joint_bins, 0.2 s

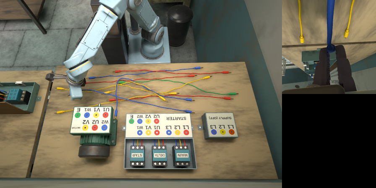R joints 125 21 -2 91 -37 53 -145, -323 -432 93, -47 -15 -87, 30 -95 0, 10. Torso joints 292. Base. Camera 13 -753 779, -3 40 -92, 100 -1 -4

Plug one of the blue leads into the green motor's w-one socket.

130 135 125 101 131 171 116 0 128 128 128 128
